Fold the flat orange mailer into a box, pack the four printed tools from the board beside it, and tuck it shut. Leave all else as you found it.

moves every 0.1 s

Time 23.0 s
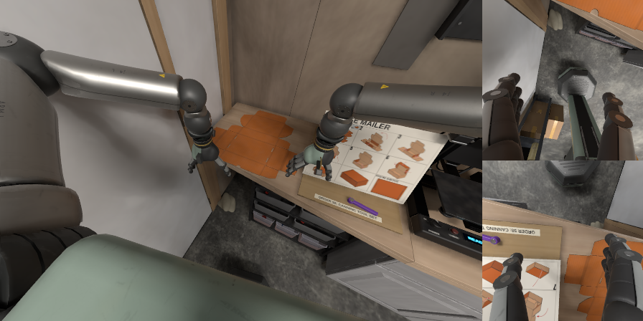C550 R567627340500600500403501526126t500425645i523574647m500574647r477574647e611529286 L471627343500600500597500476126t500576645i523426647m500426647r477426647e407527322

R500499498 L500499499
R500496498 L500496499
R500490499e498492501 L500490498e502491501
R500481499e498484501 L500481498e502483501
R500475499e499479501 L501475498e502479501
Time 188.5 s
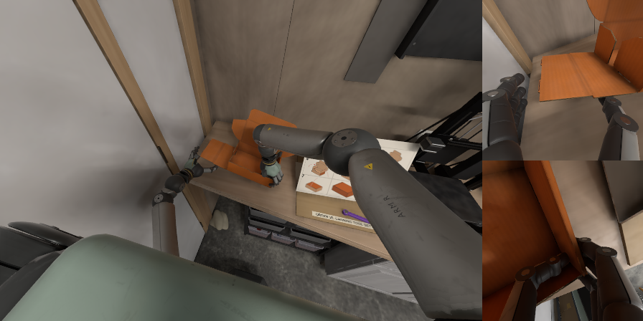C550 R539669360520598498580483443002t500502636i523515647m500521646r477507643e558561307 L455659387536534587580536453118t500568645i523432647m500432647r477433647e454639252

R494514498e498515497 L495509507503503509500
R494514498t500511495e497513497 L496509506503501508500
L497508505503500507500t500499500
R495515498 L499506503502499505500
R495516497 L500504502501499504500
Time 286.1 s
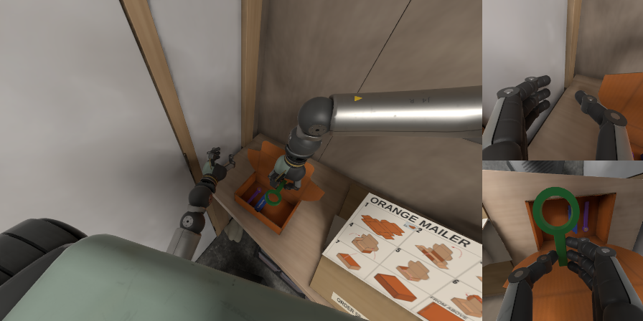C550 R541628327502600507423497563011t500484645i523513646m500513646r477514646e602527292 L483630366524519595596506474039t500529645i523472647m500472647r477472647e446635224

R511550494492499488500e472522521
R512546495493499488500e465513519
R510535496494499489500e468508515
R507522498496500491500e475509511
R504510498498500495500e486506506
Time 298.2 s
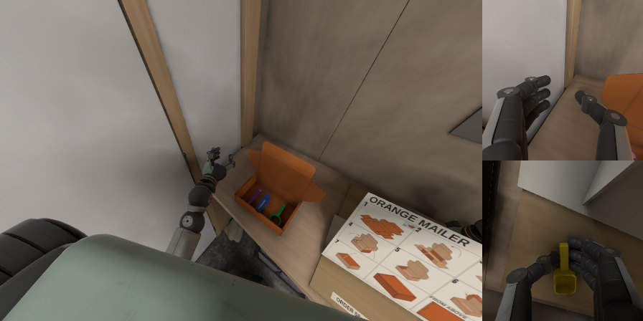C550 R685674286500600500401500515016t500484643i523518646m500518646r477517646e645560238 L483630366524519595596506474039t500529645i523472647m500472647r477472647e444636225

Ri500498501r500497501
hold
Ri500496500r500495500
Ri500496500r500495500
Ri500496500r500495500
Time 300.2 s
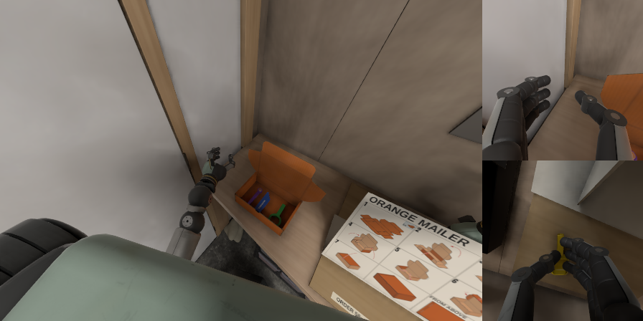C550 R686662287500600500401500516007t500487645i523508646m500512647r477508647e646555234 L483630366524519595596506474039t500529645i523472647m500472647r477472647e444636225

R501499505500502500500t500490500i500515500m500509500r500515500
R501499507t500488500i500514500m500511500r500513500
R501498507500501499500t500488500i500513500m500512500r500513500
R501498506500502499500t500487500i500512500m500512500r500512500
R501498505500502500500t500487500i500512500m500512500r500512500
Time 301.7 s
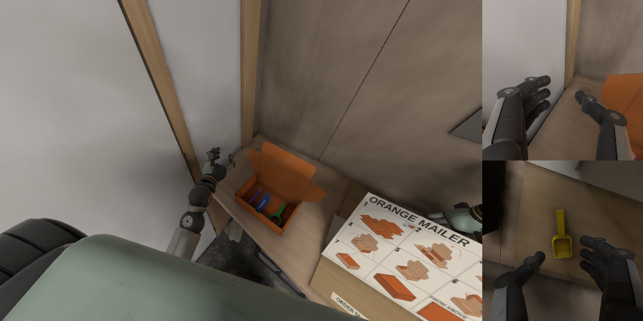C550 R689662298500600500403500525056t500462645i523536646m500536647r477536647e642558249 L483630366524519595596506474039t500529645i523472647m500472647r477472647e444636225

R501498506500501500500
R500500505500502500500
R500505502
R499509500
R498511498
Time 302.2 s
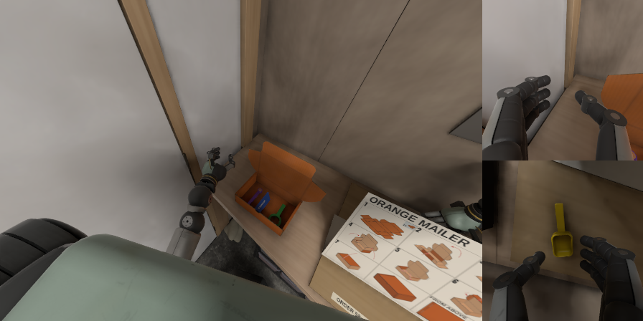C550 R690665300500600500404500527056t500462645i523536646m500536647r477536647e640561253 L483630366524519595596506474039t500529645i523472647m500472647r477472647e444635224

R498512498
R498514499
R498513500
R498510499
R499507499
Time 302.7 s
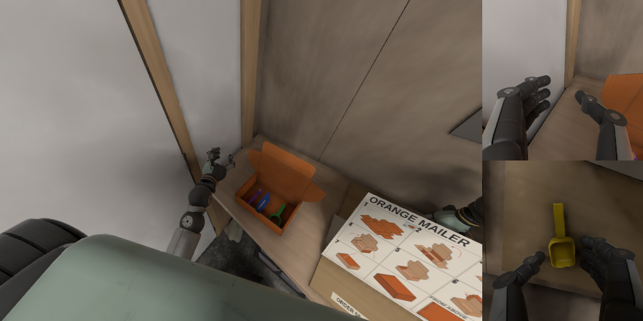C550 R690672300500600500404500527056t500462645i523536646m500536647r477536647e638566256 L483630366524519595596506474039t500529645i523472647m500472647r477472647e444635224

hold
hold
Rt500501500i500499500m500499500r500499500
Rt500505500i500496500m500495500r500495500
Ri500495500
Rt500505500i500495500m500495500r500495500
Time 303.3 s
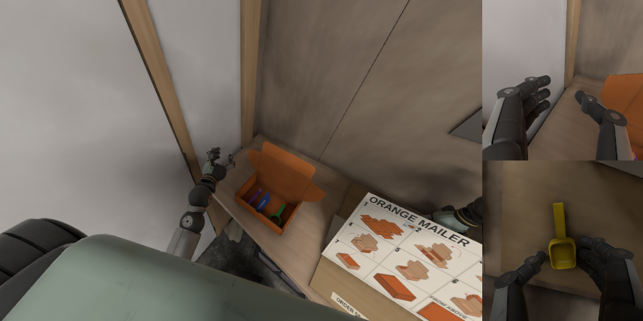C550 R690673300500600500404500527050t500465645i523533646m500533647r477533647e637567257 L483630366524519595596506474039t500529645i523472647m500472647r477472647e444636224

Rt500505500i500495500m500495500r500495500
Rt500505500i500495500m500494500r500495500
Rt500505500i500495500m500494500r500495500
Rt500505500i500495500m500494500r500495500
Rt500505500i500496500m500494500r500495500
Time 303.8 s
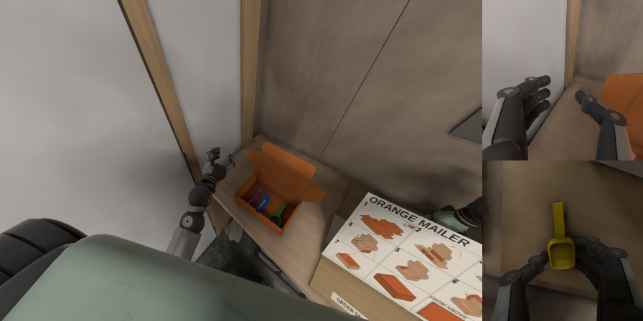C550 R690673300500600500404500527037t500471645i523526647m500526647r477526647e637567257 L483630366524519595596506474039t500529645i523472647m500472647r477472647e444636224

Rt500501500i500500501m500499500r500498500
Rt500505499i500499500m500497499r500498499
Rt500511497i500496499m500495498r500496499
Rt500515496i500493498m500493498r500494498
Rt500514496m500493498
Rt500514496i500493498m500491498r500492498
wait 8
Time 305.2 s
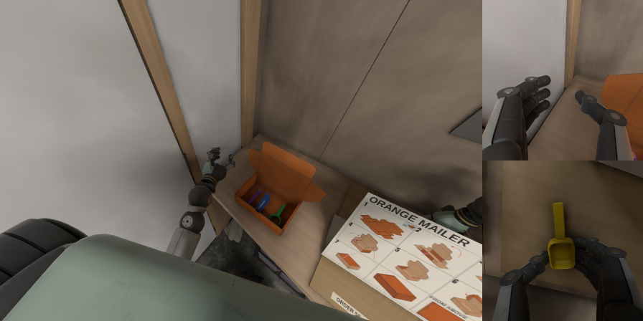C550 R690673300500600500404500527035t500472645i523525646m500525647r477525647e637567257 L483630366524519595596506474039t500529645i523472647m500472647r477472647e444636224

R498496499
R498493499
R498488499
R498484498
R498479499
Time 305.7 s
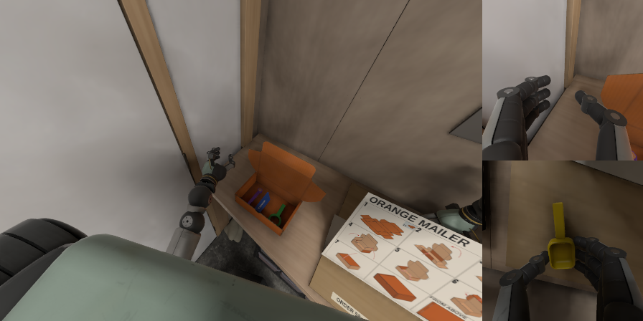C550 R690669300500600500404500527035t500472645i523525646m500525647r477525647e639564255 L483630366524519595596506474039t500529645i523472647m500472647r477472647e444636224

R498475498
R498480499
hold
hold
hold
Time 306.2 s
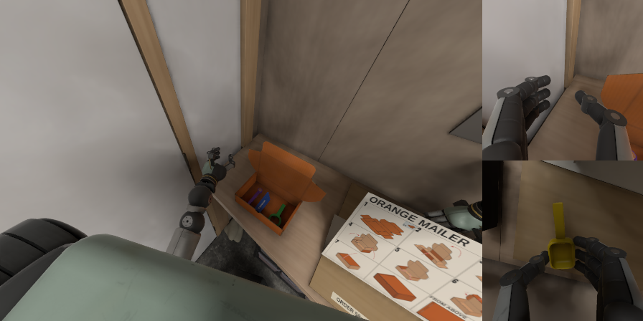C550 R690662300500600500404500527035t500472645i523525646m500525647r477525647e640559252 L483630366524519595596506474039t500529645i523472647m500472647r477472647e444636225

R493488503504502502500
R486475506507505505500
R479465509509506506500
R472461514510506506500
R469459516510506505500e507483469
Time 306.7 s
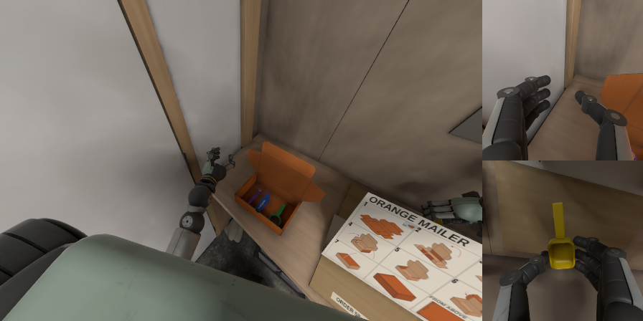C550 R682649305493599513407489534035t500472645i523525646m500525647r477525647e645553239 L482630366524519595596506474039t500529645i523472647m500472647r477472647e444635225

R467460517509506504500e505488472
R466461517508506505500e504493477
R466461516508506505500e502495479
R465461516508505504500e501495482
R464463514507505504500e502497483
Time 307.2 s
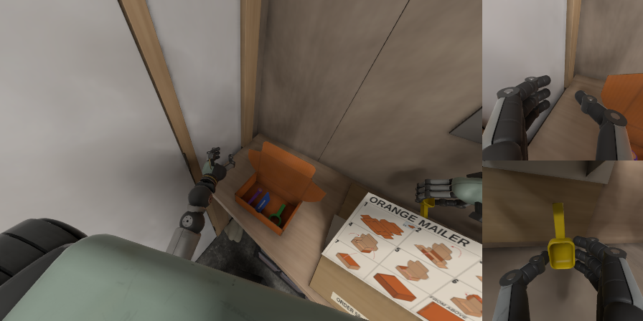C550 R662626316487594531413475542035t500472645i523525646m500525647r477525647e647548225 L483630366524519595596506474039t500529645i523472647m500472647r477472647e444636225

R463463514507505504500e501496486
R462464513507505505500
R460465513507504505500
R459466513507504504500
R458467511506504504500
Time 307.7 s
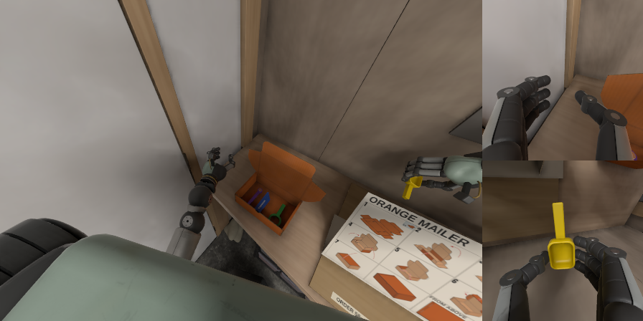C550 R641607324484588544419463546035t500472645i523525646m500525647r477525647e647547219 L483630366524519595596506474039t500529645i523472647m500472647r477472647e445636225

R457469510505503504500
R454470509505503504500
R453472508504503503500
R452475507503502503500
R451477506502501503500
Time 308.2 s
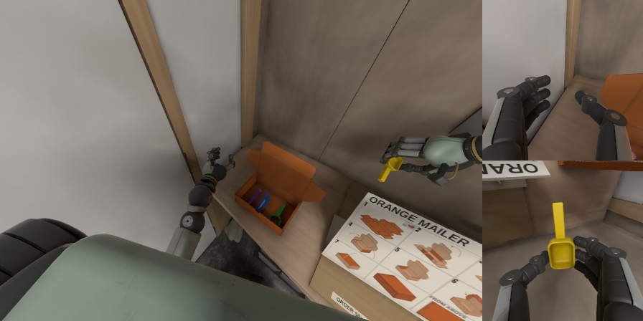C550 R616593329481584551424455547035t500472645i523525646m500525647r477525647e647545221 L483630366524519595596506474039t500529645i523472647m500472647r477472647e445636225

R450480505501501503500e499489516
R449483504501502503500e497486519
R447486504500501502500e496485525
R446491502498500501500e495485530
R446495501497500501500e492484534
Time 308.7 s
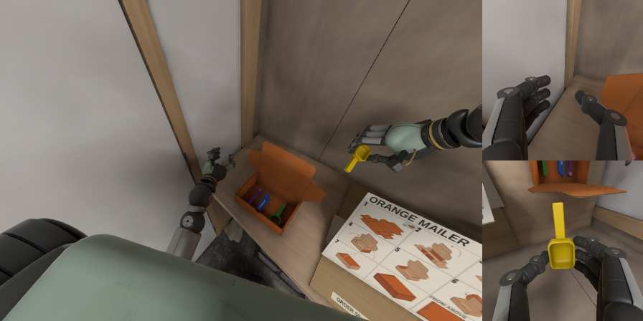C550 R588585331480584551427453549035t500472645i523525646m500525647r477525647e645537233 L483630366524519595596506474039t500529645i523472647m500472647r477472647e445635225

R446499501497500501500e488484538
R446504501496500501500e485484541
R446509499494500500500
R447515499493499499500
R450521499492499499500
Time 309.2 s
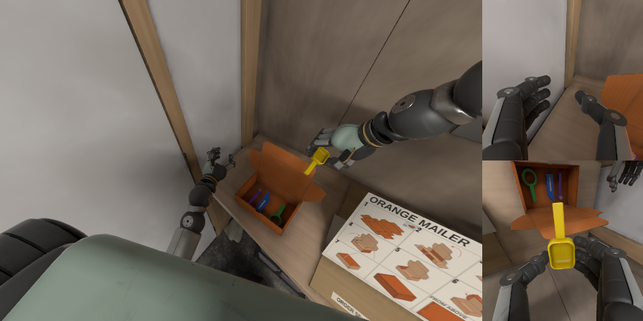C550 R563589331480588543426457553035t500472645i523525646m500525647r477525647e635528257 L483630366524519595596506474039t500529645i523472647m500472647r477472647e445636225

R455528499491500499500
R459533499491500498500
R465539499491500497500e465503543
R471543498490500496500e466497536
R478546498490501495500e467503533
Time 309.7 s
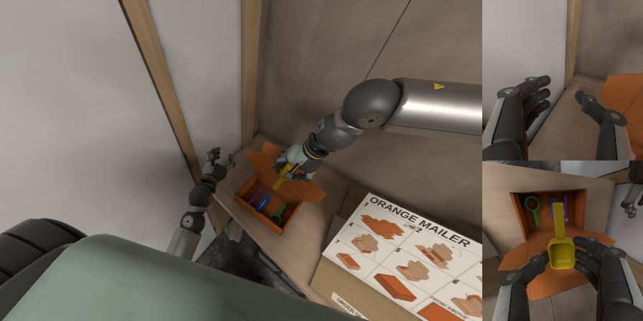C550 R541612330486596525425474560035t500472645i523525646m500525647r477525647e618528280 L483630366524519595596506474039t500529645i523472647m500472647r477472647e445636224

R485548499491502495500e468515531
R492551499491502494500e471523528
R497551499491503493500e472525525
R502550499491504492500e470526523
R505546499491504491500e469521520
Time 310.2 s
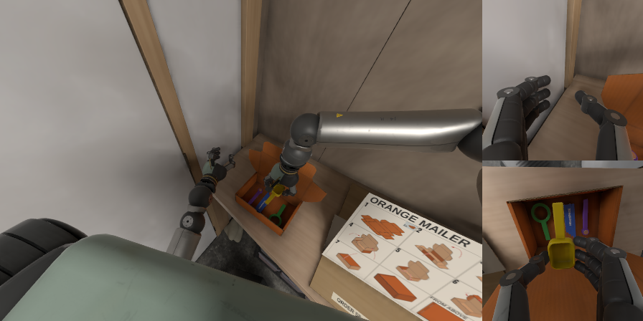C550 R539640330501600507426496567035t500472645i523525646m500525647r477525647e601539295 L483630366524519595596506474039t500529645i523472647m500472647r477472647e445636224

R505535499493503491500e470511516
R503521499495502492500e470502513
R501508499498501495500i500494499e482497507
hold
hold
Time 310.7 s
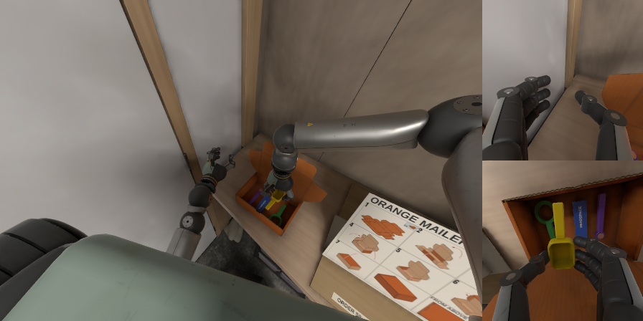C550 R541649330511599501428507569035t500472645i523525647m500525647r477525647e590541300 L483630366524519595596506474039t500529645i523472647m500472647r477472647e446635224

hold
R501499499
hold
R501500499
R501500498
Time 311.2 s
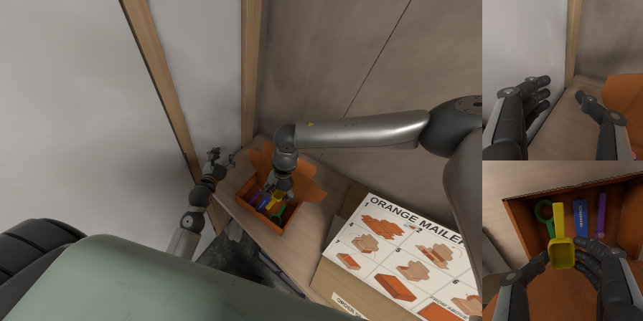C550 R541649330510599501428507569035t500472645i523525647m500525647r477525647e591541300 L483630366524519595596506474039t500529645i523472647m500472647r477472647e445635224

R501500498
hold
hold
R504512496498500502500
R507525494497499504500
R507533497499499504500
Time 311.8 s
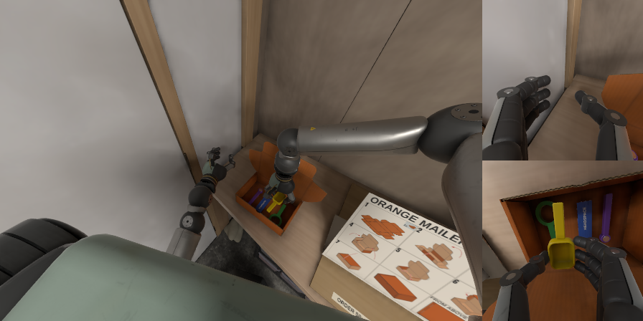C550 R543653329509600499428507569035t500472645i523525647m500525647r477525647e593545300 L483630366524519595596506474039t500529645i523472647m500472647r477472647e446635224

R506534502
R504532504500500500500
R503527504e492515503
R502520502
R501514501
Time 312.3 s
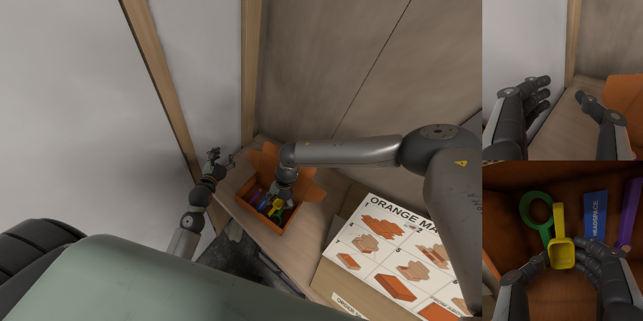C550 R545670331506600498427506569035t500472645i523525647m500525647r477525647e591555301 L483630366524519595596506474039t500529645i523472647m500472647r477472647e445635224

R501510500
R501508499
R501508499
hold
hold
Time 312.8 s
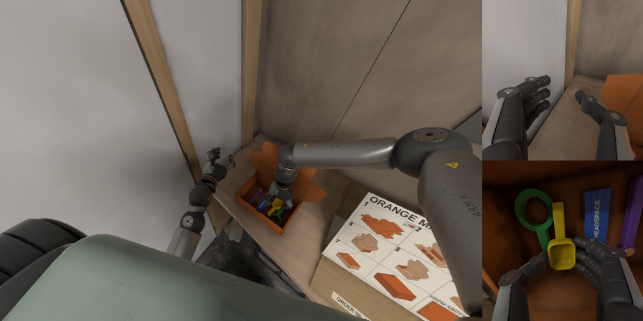C550 R545672332507600498427506568035t500473644i523525647m500525647r477525647e591557302 L483630366524519595596506474039t500529645i523472647m500472647r477472647e446636225

R501506499t500507499i500497499m500496499r500496499
R501505499t500500501i500499500m500500501r500500501
R501503499t500499500i500501500m500501500r500501500
R501502498
R501501498t500499500i500501500m500501499r500501499
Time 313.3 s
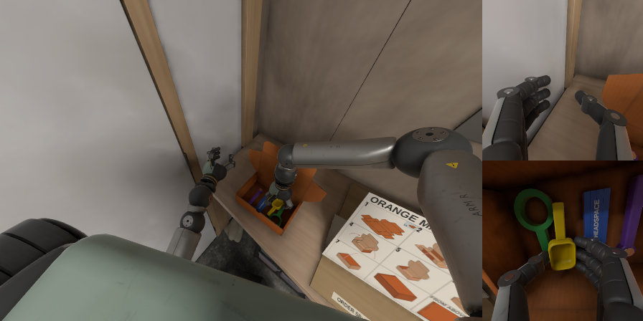C550 R545672331507600498427507568038t500472644i523527647m500527647r477527647e591557301 L483630366524519595596506474039t500529645i523472647m500472647r477472647e446636225

R501499498t500498501i500501500
R501493498t500497501i500502500m500501500r500501500
R501485498m500501500r500501500
R499475498t500499500i500501500
R497467495m500502500r500502500
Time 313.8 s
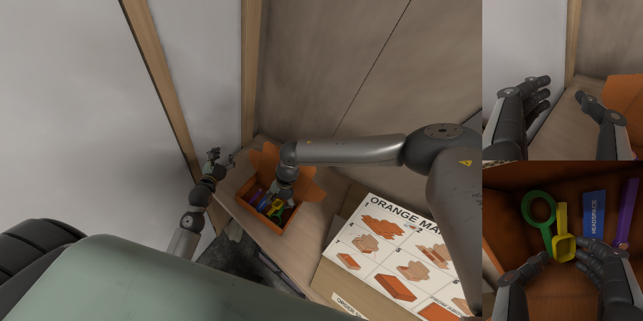C550 R545666331506600498427506569041t500469645i523529647m500528647r477528647e593553300 L483630366524519595596506474039t500529645i523472647m500472647r477472647e445635224

R494459492m500501500r500501500e506473497
R493455489t500499500i500502500m500502500r500502500e505469496
R493453483t500495500i500505500m500505500r500505500
R494457478t500492500i500508500m500508500r500508500
R497474485t500489500i500510500m500510500r500511500
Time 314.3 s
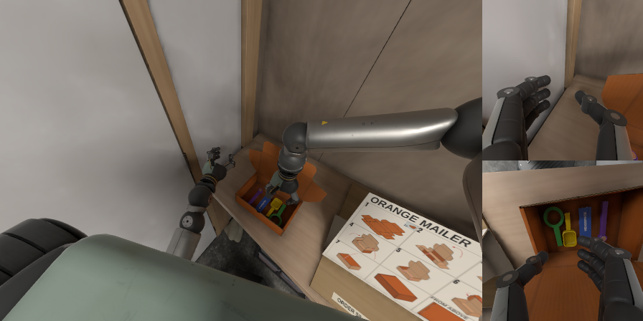C550 R542642324506600499427505569049t500466645i523533647m500533647r477533647e597538297 L483630366524519595596506474039t500529645i523472647m500472647r477472647e445635224

R499492494t500488500i500511500m500511500r500511500
hold
R500500500
hold
hold
